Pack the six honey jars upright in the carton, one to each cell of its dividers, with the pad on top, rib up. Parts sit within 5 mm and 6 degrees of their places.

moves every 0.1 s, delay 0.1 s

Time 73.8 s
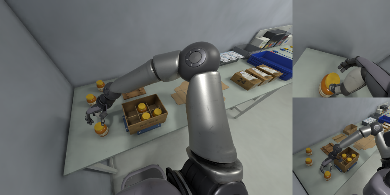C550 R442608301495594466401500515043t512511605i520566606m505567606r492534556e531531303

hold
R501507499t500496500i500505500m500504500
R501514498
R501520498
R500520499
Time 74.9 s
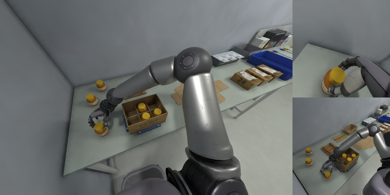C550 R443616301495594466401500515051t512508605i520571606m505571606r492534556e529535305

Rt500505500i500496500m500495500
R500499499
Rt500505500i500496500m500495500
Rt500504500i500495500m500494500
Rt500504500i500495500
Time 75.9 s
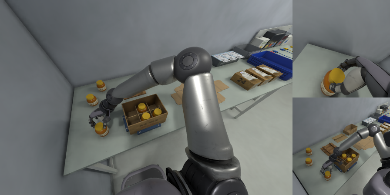C550 R443616301495594466401500515036t512514605i520563606m505563605r492534556e530535305

R500493500t501516497i499493499m500492498r500500497
R500480500t501519496i499491498m500491498
R499463500500501500500t502522495i499489498m500490497r500500498
R499446499500502500500m500489497r500500498
R503435499500504500500t502525493i499487497m500487496r500500498
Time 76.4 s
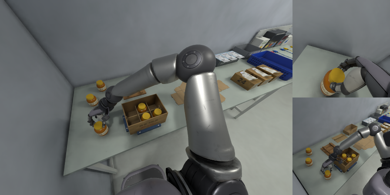C550 R443609301495594466401500516034t512515604i520562605m505562605r492534552e532530302

R510430500500505500500t503528492i498486497m500486496r500500498
R525438502500508500500t503531490i498484496m499484495r500500498
R543454506500510500500r500500498
R558473509500511500500r500501498
R567489510500511500500t503531489
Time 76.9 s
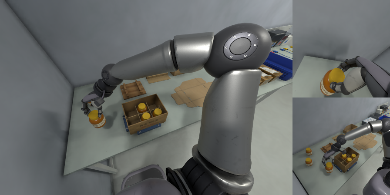C550 R449587303492594467403500524033t512516604i520562605m505561605r492534549e542520292

R570498511500511500500
R570503510500511500500
R563504509500510499500r500501499
R553504507500508499500
R537503505500506499500
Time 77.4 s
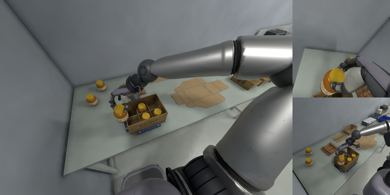C550 R476584307486594469408499539033t513516604i520562605m504562605r492535548e567520282

R520502503
hold
hold
hold
hold
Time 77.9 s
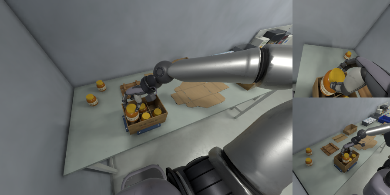C550 R486585309485594470410499543033t513516604i520562605m504562605r492536547e574522277

R499508500502500500500
R499518500504500500500
R499530500505500500500
R499536500
R499538500
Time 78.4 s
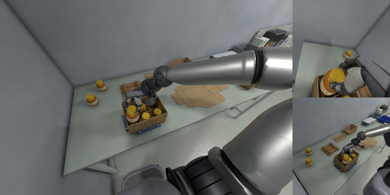C550 R486590309485595473410498543033t513516604i520562605m504562605r492536547e573522278

R499537500
R499535499
R499533499500500500500
R499529499
R499526499t502531490m501484494
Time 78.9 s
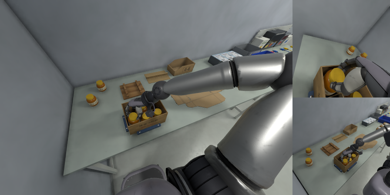C550 R485607309485595474410497543033t513516604i520562605m504562605r492536547e570526287

R499520500
R499516499
R499509499
hold
hold
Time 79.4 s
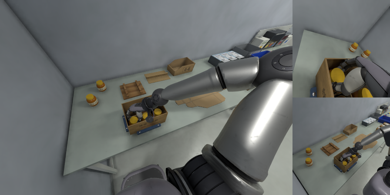C550 R485614309485595474410497543033t512516604i520561605m506562605r492536547e568528291

hold
R500501500t502516496i499492498m499491497
Rt501500500i500499500m500499500
Rt500498500i500502500m500501500
R499500499t499497500i500503500m500503500
Rt499497500i500504500m500504500
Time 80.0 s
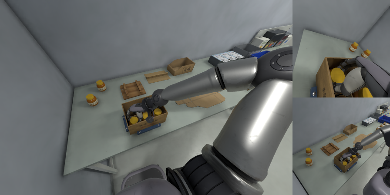C550 R485615309485595474410497543037t513514604i521563606m506563605r492536547e568528291

Rt500496500i499504500m500505500r500499502
Rt500498500i499502500m500503500r500499504
Rt501500500m500501500r500498505
Rm500499500r500499505e504503502
Rr500499504e507507503
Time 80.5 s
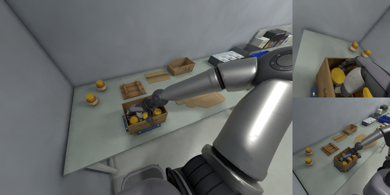C550 R485615309485595474410497543045t512510604i520567605m506568605r492534551e568528291

Rt500501500r500500503e511512504
Re513515504
Re515518505
Rr500500501e517521505
Re519526506
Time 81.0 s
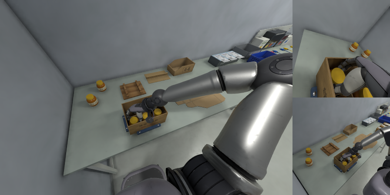C550 R485615309485595474410497543043t513511604i520567605m506567605r492534555e572533293

Re520531507
Re521536507
Re521540507
R500493500
R500481500
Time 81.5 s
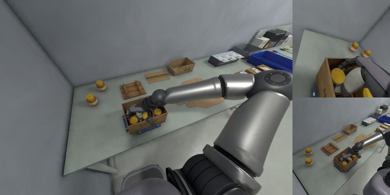C550 R485615309485595474410497543043t512511604i520567605m506567605r492534556e581548296

R496466502501500500500
R488452505503499499500e496487496
R476454512506499497500e479476504
R459467520510498494500
R446483527513497493500
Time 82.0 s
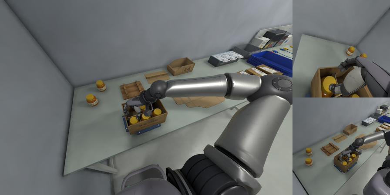C550 R481600312486596478410497543043t512511604i520567605m506567605r492534556e577542296

R437494531515497492500
R435499532517497492500
R435500532517497493500
R435500532518497493500e424490509
R435500532517496493500
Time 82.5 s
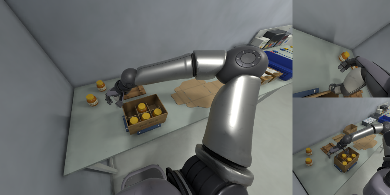C550 R460598324497600496408499539043t512511604i520567605m506567605r492534556e552532302

R435500532518496493500
R436501533518497493500
R436501533518497493500
R436501534518497494500
R439505532517496494500e434535495
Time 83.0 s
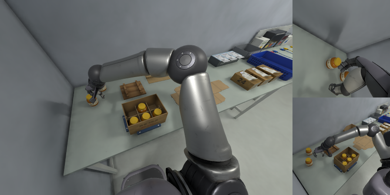C550 R434598337507598519406500534043t512511604i520567605m506567605r492534556e522534303

R444513529516496495500e439543495
R456523523513496496500e451543495
R472530516510497498500e467536497
R486527509506497499500e482524499
R495517504
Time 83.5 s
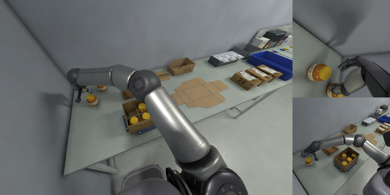C550 R414604349512592538404500529043t512511604i520567605m506567605r492534556e500549301

hold
R500502499
hold
hold
hold
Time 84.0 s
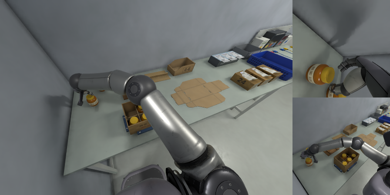C550 R412608350511591541404500528043t512511604i520567605m506567605r492534556e498552301

hold
R501499500
R502499500
hold
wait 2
R500499499
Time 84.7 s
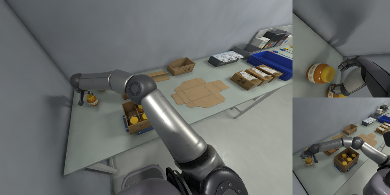C550 R412608350511591541404500528043t512511604i520567605m506567605r492534556e498552301

hold
R500500499t500496500i500504500m499504500
R499506497
R499514495
R499520495
R500520497
R500514498
hold
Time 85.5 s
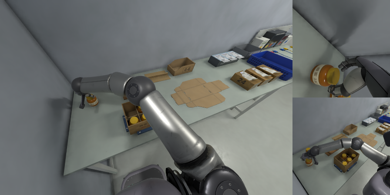C550 R412614349511591541404500528050t512508604i520571605m505571605r492534556e497553301

hold
R500500499
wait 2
Rt500506500i500495500m500495500
hold
Rt500506500m500495500
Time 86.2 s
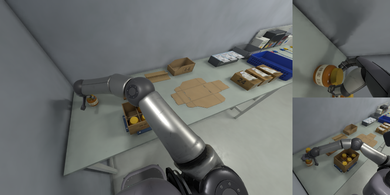C550 R412616349511591541404500528046t512510604i520569606m505569606r492534556e497554301

Rt500504500i500495500m500495500
Rt500504500i500495500m500495500
Rt500504500i500495500m501500500
Rt500505499i500498499m500497499
Rt501517496i499492498m500492497r500500498
Rt503528492i499487497m500486495
Rt503530491i498485497m500485495r500500497
R500492499t503530490i498484496m500484495
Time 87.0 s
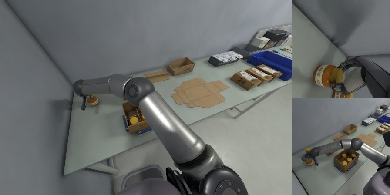C550 R412616349511591541404500528034t512516604i520563605m505563605r492534554e497554301

R500481499r500500498
R500464499m499484495r500500498
R500447499r500500498
R504435499
R509431497r500500498e514474497
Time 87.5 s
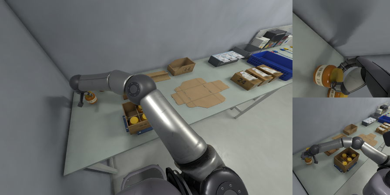C550 R412607349511591541404500528033t513517604i520563605m505563605r492534551e498550300

R523437496
R539451493
R555468492r500501498
R565483490500501500500
R569494489e567469500
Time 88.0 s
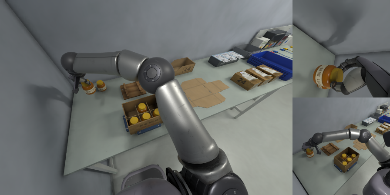C550 R422585348511591541404499528033t513517604i520563605m504563605r492534549e510537300

R570499488e568476498
R570502488r500501499
R571502489
R571502489
R570502489e568499487
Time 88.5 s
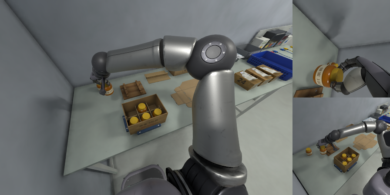C550 R450584344511590541404499528033t513517604i520563605m504563605r492535547e537526299

R570502489e569505486
R570502489e569512484
R570502489e569518480
R570502489e569526477
R569502489e570539478
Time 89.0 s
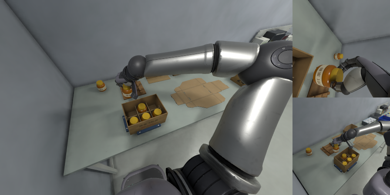C550 R482584340511590541404499528033t513517604i520563605m504563605r492536547e571530291

R568502489e569556480
R561502490e560565483
R551502492e546562485
R536501495e529546488
R520500498t501530490
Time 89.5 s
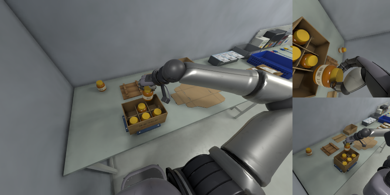C550 R505585336511591541404499528033t513517604i520563605m504563605r492536547e591548285

R508500499
hold
hold
hold
hold
hold
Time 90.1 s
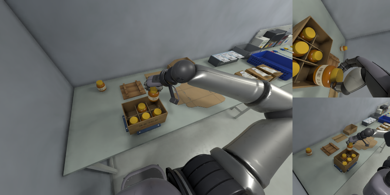C550 R510586336512591541404500529033t512517604i520563605m504563605r492536547e595555283

R498499499
hold
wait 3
R499511500499500500500
R499524501498500500500
R499538501
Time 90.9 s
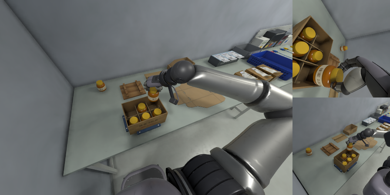C550 R510588336512591540404500529033t512517604i520563605m504563605r492536547e595555283

R500544501
R499545500
R499542499
R499538498
R499534498
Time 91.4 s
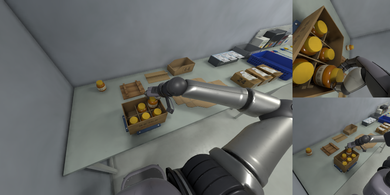C550 R510605337512591539404500529033t512517604i520563605m504563605r492536547e595559284

R499527499
R499520499
R499512499
hold
hold
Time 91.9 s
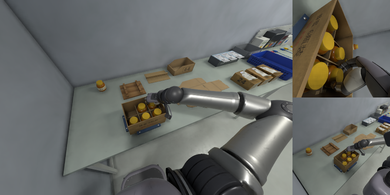C550 R510615336512591539404500529033t512517604i520563605m504563605r492536547e595562285

hold
R499500499t502523494i499488498m500488497
Rt500508498i500496499m500496499
Rt500499500i500501500m500501500
Rt500498500i500502500m500502500
R500500500t500497500i500503500m500503500
Rt500497500i500504500m500504500
hold
Rt501497500i500501500m501500500r500499503
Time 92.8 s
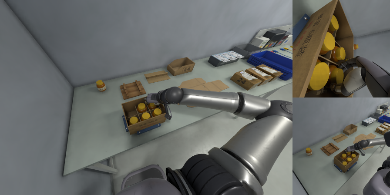C550 R510615336512591539404500529041t512513604i520566605m504567605r492536547e595562286

R499498500t501499500i500499500r500498505
R499490500r500498505
R499480500r500499505
R499467499r500500504
R499459499t500501500
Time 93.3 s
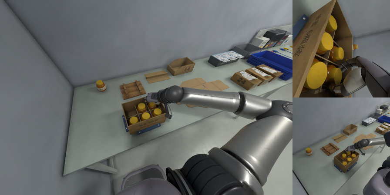C550 R510612337512591539404500529043t512511604i520567605m505567605r492533552e595561285

R499460499
R499467500
R499479500
hold
hold
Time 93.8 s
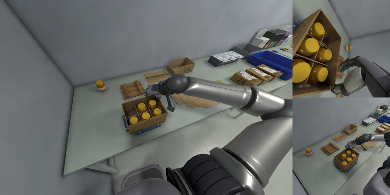C550 R510599337512591539404500529042t512512604i520567605m505567605r492534555e595558284

hold
hold
B500499504
B502494515
B504488532
B507482549
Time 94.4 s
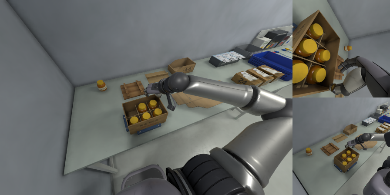C550 R511597337512591539404500529042t512512604i520567605m505567605r492534555e596558286

B509478561
B510475569
B511474573
B511475572
B510477566
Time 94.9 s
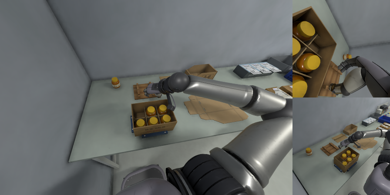C550 R510598337512591539404500529042t512512604i520567605m505567605r492534555e595558284

B507480555
B505485541
B503492524
hold
hold
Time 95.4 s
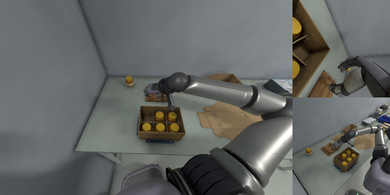C550 R510598336512591539404500529042t512512604i520567605m505567605r492534555e595557284

hold
R500499499
hold
hold
hold
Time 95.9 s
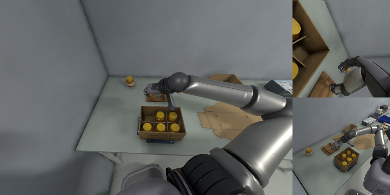C550 R510598336512591539404500529042t512512604i520567605m505567605r492534555e595558284

R492500509t500496500i500504500m500504500
R485500521
R474500536
R466500547
R461500553501500500500
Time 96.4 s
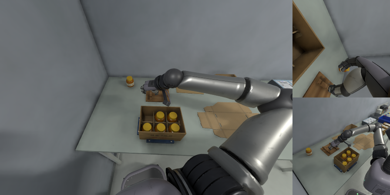C550 R505598344512591539404500529049t512508604i520571605m505571605r492534555e591552288

R460500556e447480537
R459499557e446490536
R459499557e445498535
R459499557e444505533
R459499557502500500500e443511531
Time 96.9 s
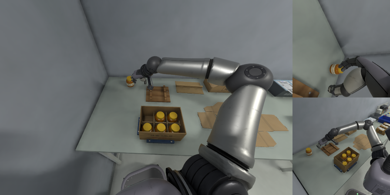C550 R490598366512591539404501529050t512508604i520571605m505571605r492534555e570544302

R459499557e441518528
R460501556
R463509551
R468518545
R477526531
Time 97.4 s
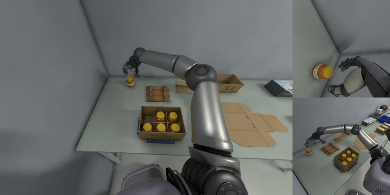C550 R474599389513591540404501529050t512508604i520571605m505571605r492534555e545550313

R487529518
R495521507
R499511502
hold
hold
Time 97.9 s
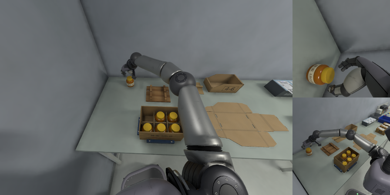C550 R469608395512591540404500529050t512508604i520571605m505571605r492534555e533560316

hold
hold
R500507498
R500514497
R500520497
R500520498
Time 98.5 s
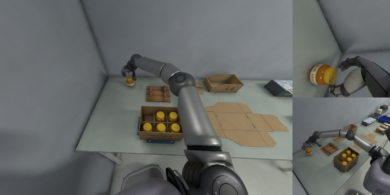C550 R469611395512591540404500529050t512508604i520571605m505571605r492534555e534560316

R500514499
R500507499
hold
hold
hold
hold
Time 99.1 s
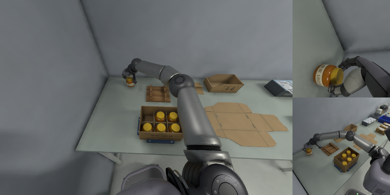C550 R469616395512591540404500529050t512508604i520571605m505571605r492534555e534563317

hold
hold
R500498498
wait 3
Rt500505500i500495500m500496500
Rt500506500m500495500
Ri500495500m500495500
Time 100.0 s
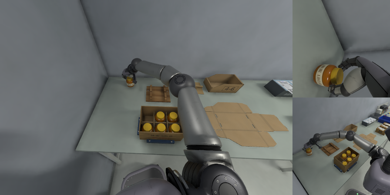C550 R469615395512591540404500529046t512510604i520569605m505569605r492534555e534562317

Rt500505500i500495500m500495500
Rt500504500i500495500m500495500
Rt500504500i500495500m500494500
Rt501505499i500498500m500497499
Rt502518496i499493499m500493497r500500498
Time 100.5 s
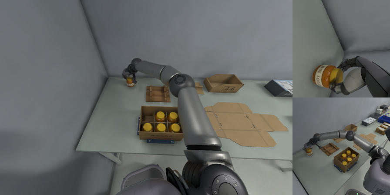C550 R469615395512591540404500529037t512514605i520563605m505563606r492534555e534562317

Rt503529491i499488497m499488495
Rt503530490i498486496m499486495r500500497
R499497499t503531490i498484496m500484495
R499486499m500484495r500500498
R499472499r500500498
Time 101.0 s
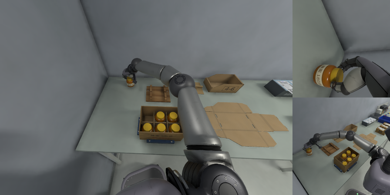C550 R469615395512591540404500529033t513517604i520563605m505563605r492534552e534562316

R499453499501496500500t502530490r500500498
R500439497501491500500e501486498
R503434493500485500500r500500498
R506435487500480500500
R511446476500478500500
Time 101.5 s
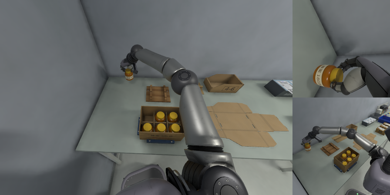C550 R470593394507591542401500516033t513517604i520563605m505563605r492534549e535556315

R515458463500476500500r500501499
R521475450500476500500
R526487441500476500500
R528497435500477500500e565503486
R528500433499477500500r499501499e561507483
